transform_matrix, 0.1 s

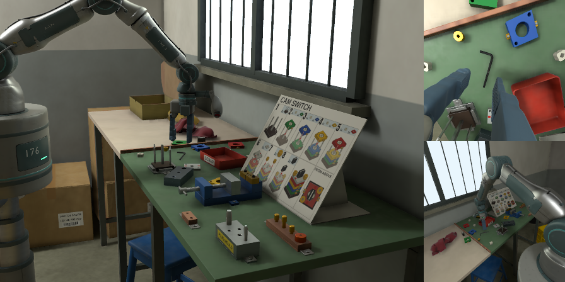R 551 372 69, 0 -1 -100, 97 22 0, 46. Base. Camera 1286 -1168 509, -37 89 -25, 92 38 1
matrix: -0.223 0.975 -0.003 0.551 0.975 0.223 -0.006 0.372 -0.005 -0.004 -1.000 0.069; gripper: 0.046
base: 0.000 0.000 0.000

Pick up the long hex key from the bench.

matrix: -0.223 0.975 -0.003 0.545 0.975 0.223 -0.006 0.371 -0.005 -0.004 -1.000 0.061; gripper: 0.011
